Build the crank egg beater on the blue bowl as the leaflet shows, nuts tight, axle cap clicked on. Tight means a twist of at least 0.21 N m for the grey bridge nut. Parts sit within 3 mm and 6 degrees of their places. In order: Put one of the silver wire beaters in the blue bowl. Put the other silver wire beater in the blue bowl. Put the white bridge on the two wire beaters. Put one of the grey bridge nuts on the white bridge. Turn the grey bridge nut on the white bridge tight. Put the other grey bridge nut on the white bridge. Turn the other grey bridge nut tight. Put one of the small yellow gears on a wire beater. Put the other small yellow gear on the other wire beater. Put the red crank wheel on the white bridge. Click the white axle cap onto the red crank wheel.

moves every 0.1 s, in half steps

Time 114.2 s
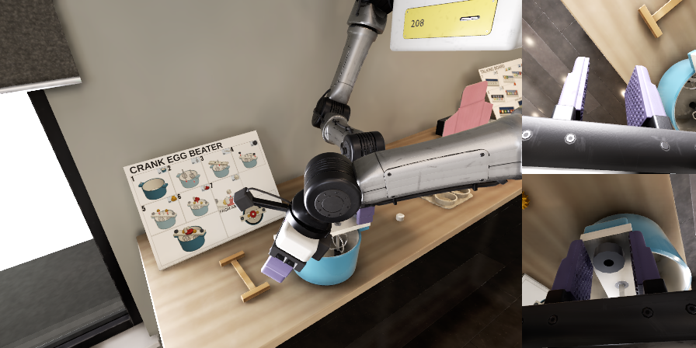C526 R550611397500600500531500405038e551568479 L497590340453587516533500594038e597528326

R500500500500378498500
R502500500500380498500
R500498500500380498500e440460491
R498498500500380500500e450464491
R498498498500382500500
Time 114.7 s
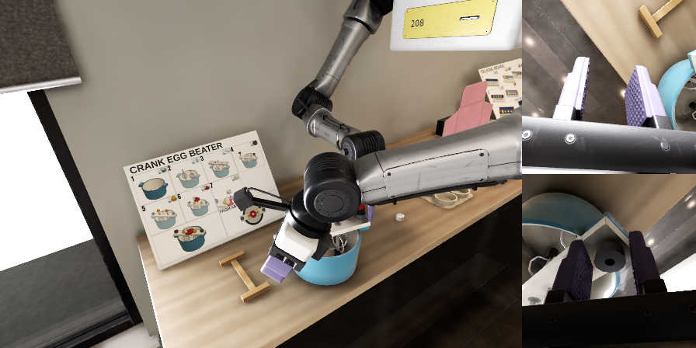C526 R550611397500600500599500485038e536558478 L496590340453586516533500594038e597528326

R502500500500382498500
R500500500500380498500
R498500500500378500500
R500500500500380500500
R502500500500380498500
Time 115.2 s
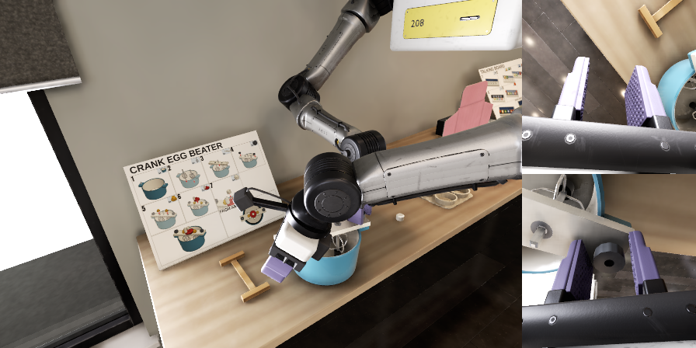C526 R550611397500600500558500581038e525548473 L497590340453587516533500594038e597528326

R500500500500378498500
R500498500500378500500
R500498500498384500462
R500500500500424500500
R498500500500470500500
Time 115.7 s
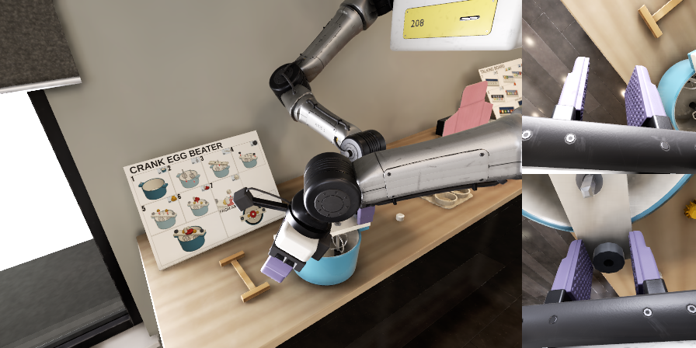C526 R550611398500600500472500596037e519539468 L497590340453587516533500594038e597528326

hold
R500500500
hold
R500500500500504500500
R500500500500528500500
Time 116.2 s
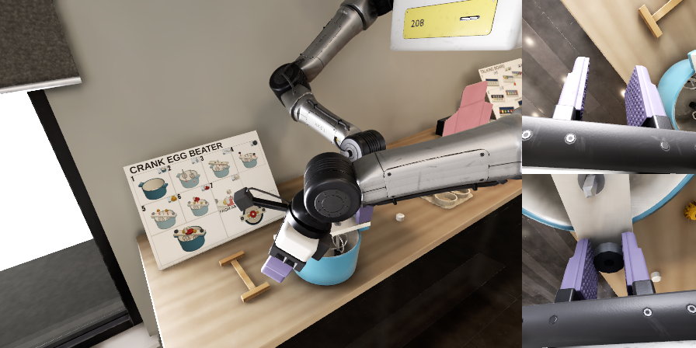C526 R550611397500600500475500597026e519539468 L497590340453587516533500594038e597528326

R500500500500560500500
R500500500500586500500e516524514
R500500500500602500500
R500500500500608500500
R500500500500610500500
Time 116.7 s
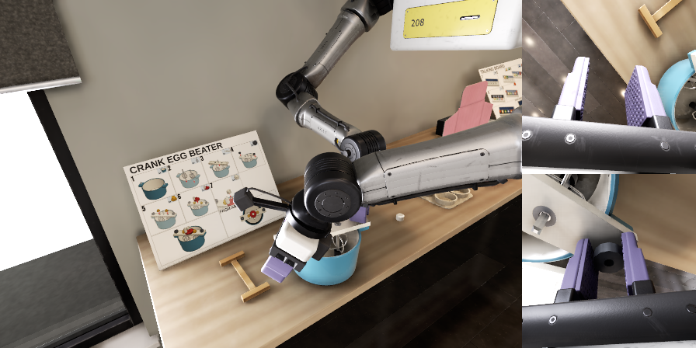C526 R550611397500600500556500583026e523546472 L497590340453587516533500594038e597528326

R500500500500610500500
R500500500500610500500
R500500498500610500500
R500500498500610500500
R500500498500610500500e538534511
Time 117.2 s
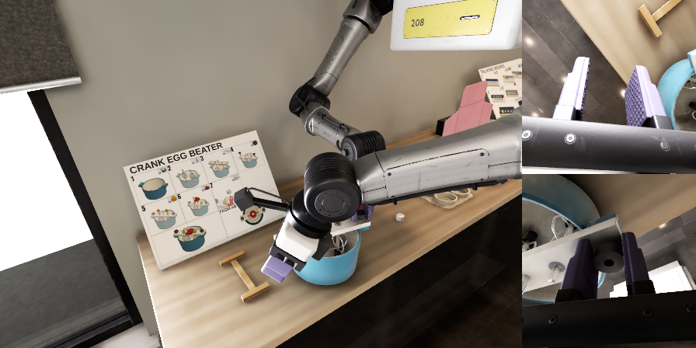C526 R550611398500600500600500496026e533556477 L497590341453587516533500594038e597528326

R500500498500610500500
R500500498500610500500
R500500498500610500500
R500500498500610500500
R500500498500610500500e553528502
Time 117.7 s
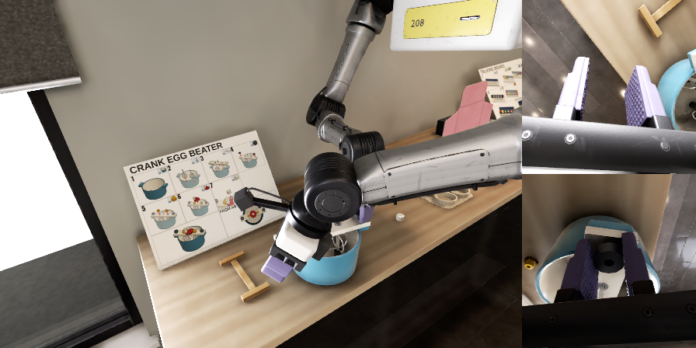C526 R550611398500600500549500413026e546565479 L497590341453587516533500594038e597528326

R500500498500610500500
R500500498500610500500
R500500498500610500500
R500500498500608500500e563520491
R500500498500594500500
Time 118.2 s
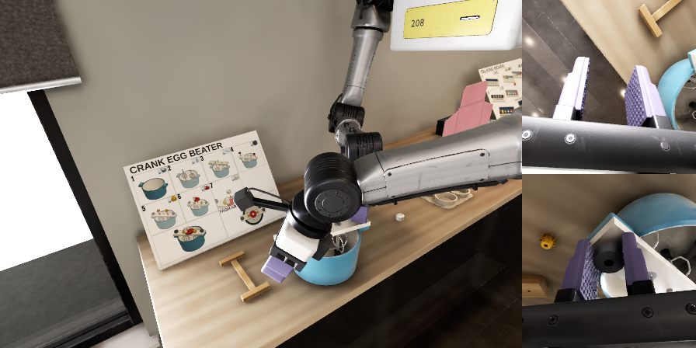C526 R550611398500600500454500411026e563572478 L497590341453587516533500594038e597528326

R500500500500580500500
R500500500500574500500
R500500500502572500500e542506486
R500500498502570500500
R500500498500570500500
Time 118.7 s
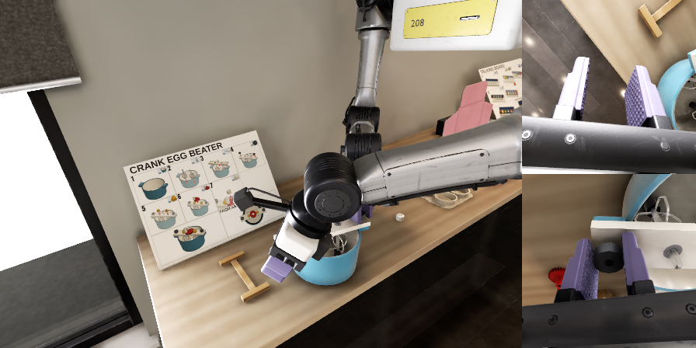C526 R550611398500600500409500458026e575574475 L497590341453587516533500594038e597528326

R500500498500572500500
R500500498500574500500e546500481
R500500500500572500500
R500498500500568500500e521500491
R500498500500546500500
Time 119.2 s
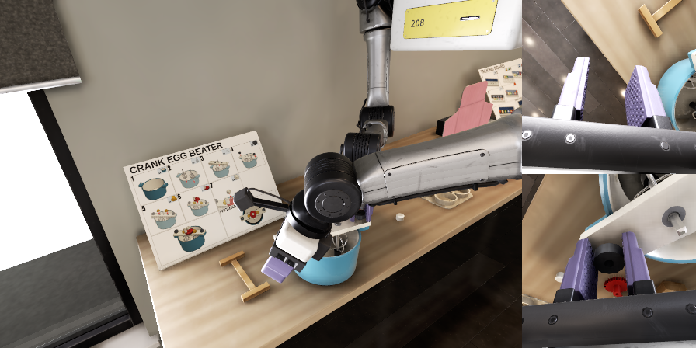C526 R550611397500600500402500520027e586574471 L497590340453587516533500594038e597528326

hold
hold
hold
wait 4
R500496498500518500500e503498495
R500496498500520500500
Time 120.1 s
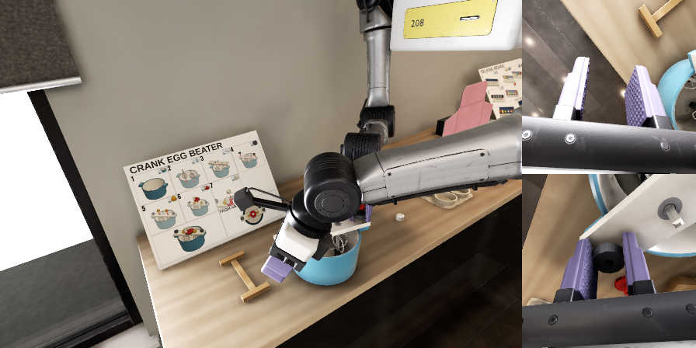C526 R550611397500600500405500530027e586574470 L497590340453587516533500594038e597528326

hold
hold
R500498500500502500511
hold
hold
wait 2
